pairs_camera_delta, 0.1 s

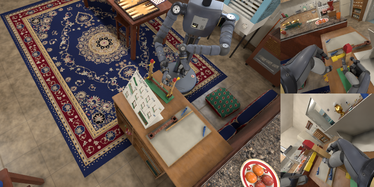R 270 -75 1516, 66 69 -29, -74 56 -36, 7, tips 16 32 124, 16 62 126, 6 45 63, -10 43 56, -22 42 51. L 337 -152 1502, -31 71 63, -66 -64 39, 14, tips 15 -27 125, 15 -67 126, 6 -44 67, -10 -41 61, -21 -40 55. Base. Camera 1499, 4 -50 -87

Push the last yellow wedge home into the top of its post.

R: position x=-1 y=+4 z=+7 rotation rx=+0.8 ry=+0.1 rz=+0.0 grip=-7 thumb thumb_x=+3 thumb_y=+39 thumb_z=-20 index index_x=+8 index_y=-41 index_z=-24 middle middle_x=+0 middle_y=+0 middle_z=+0 ring ring_x=+0 ring_y=+0 ring_z=+0 little little_x=+0 little_y=+0 little_z=+0 | L: position x=-13 y=-4 z=+5 rotation rx=+0.3 ry=+0.1 rz=-0.1 grip=-1 thumb thumb_x=+0 thumb_y=+0 thumb_z=-1 index index_x=+0 index_y=+1 index_z=-1 middle middle_x=+0 middle_y=+2 middle_z=+4 ring ring_x=+0 ring_y=+1 ring_z=+2 little little_x=+0 little_y=+0 little_z=+3 | base forward=+0 left=+0 turn_left=+0.0
